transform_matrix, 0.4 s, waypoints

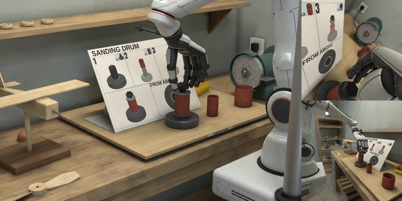R 538 -47 173, -2 1 -100, 16 -99 -1, 52, tips 21 30 176, 30 103 178, 5 103 178, -18 103 172, -39 107 155. Base. Camera -656 1157 660, 71 -63 -31, -66 -75 0
matrix: 0.986 0.163 -0.021 0.538 0.163 -0.987 0.009 -0.047 -0.019 -0.012 -1.000 0.173; gripper: 0.052; thumb: 0.021 0.030 0.176; index: 0.030 0.103 0.178; middle: 0.005 0.103 0.178; ring: -0.018 0.103 0.172; little: -0.039 0.107 0.155
base: 0.000 0.000 0.000

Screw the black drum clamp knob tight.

matrix: 0.614 0.789 -0.006 0.534 0.789 -0.614 0.006 -0.043 0.001 -0.008 -1.000 0.175
